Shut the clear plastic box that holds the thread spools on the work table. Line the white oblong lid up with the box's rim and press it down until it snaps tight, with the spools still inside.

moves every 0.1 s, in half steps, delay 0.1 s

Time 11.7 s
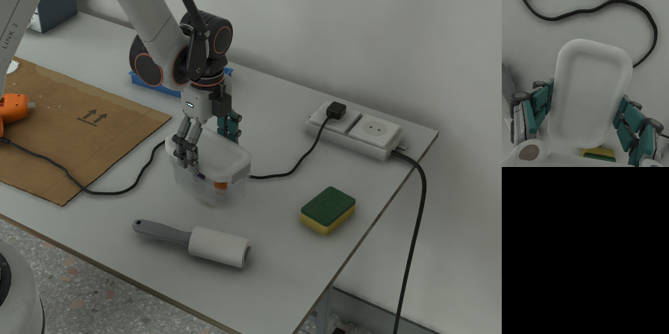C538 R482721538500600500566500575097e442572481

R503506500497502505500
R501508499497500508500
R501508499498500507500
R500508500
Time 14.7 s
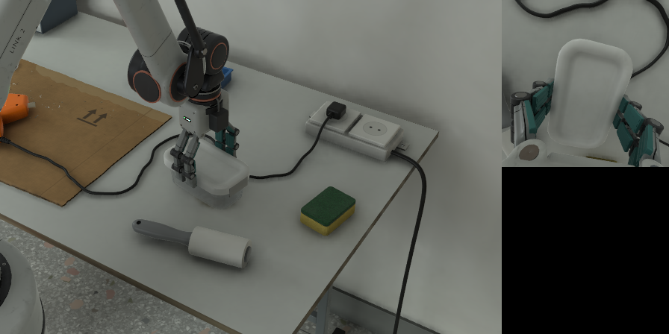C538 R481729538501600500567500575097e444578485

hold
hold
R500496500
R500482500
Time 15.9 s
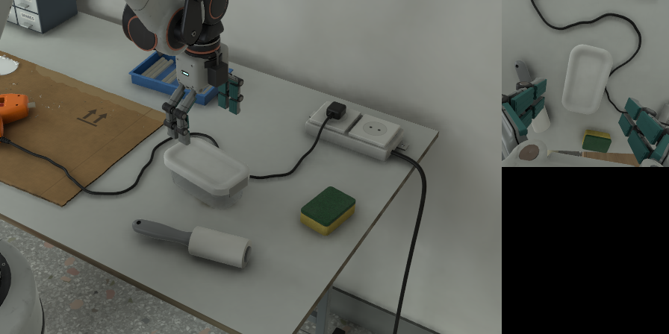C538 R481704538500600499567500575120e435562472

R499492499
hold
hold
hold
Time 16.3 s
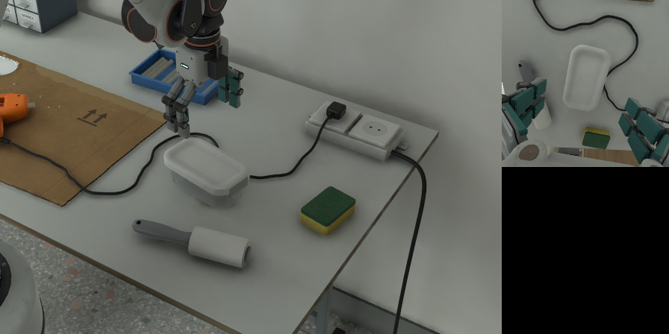C538 R481702539501600499567500575120e434561470

hold
hold
hold
hold
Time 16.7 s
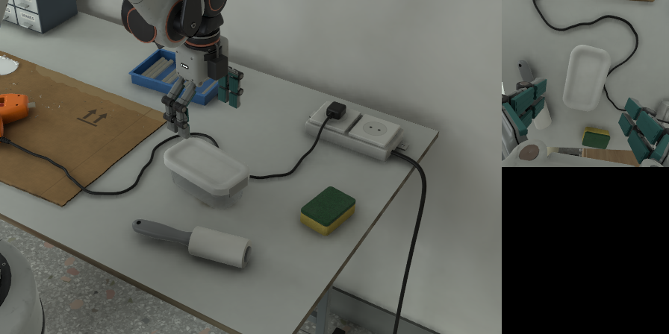C538 R481702539501600499567500575120e434561470

hold
hold
hold
hold
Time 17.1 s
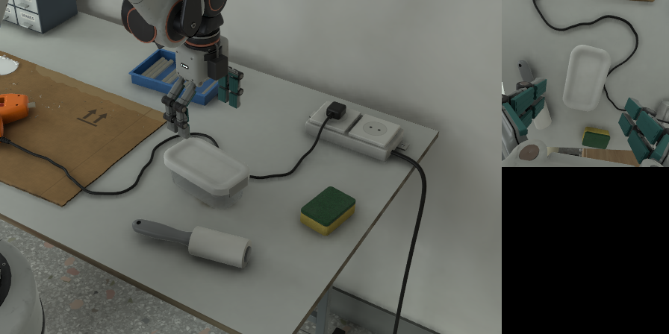C538 R481702539501600499567500575120e434561470

done
